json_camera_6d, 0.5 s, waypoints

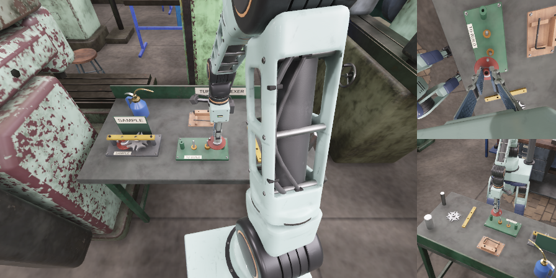R 34 -13 718, 0 63 78, -7 -78 63, 18. Base. Camera 678, 0 -62 -78
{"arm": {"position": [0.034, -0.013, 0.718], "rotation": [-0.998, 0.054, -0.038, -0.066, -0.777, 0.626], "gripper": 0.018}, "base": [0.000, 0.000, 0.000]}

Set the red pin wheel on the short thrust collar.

{"arm": {"position": [-0.065, -0.026, 0.734], "rotation": [-0.931, 0.282, -0.232, -0.365, -0.730, 0.577], "gripper": 0.009}, "base": [0.000, 0.000, 0.000]}
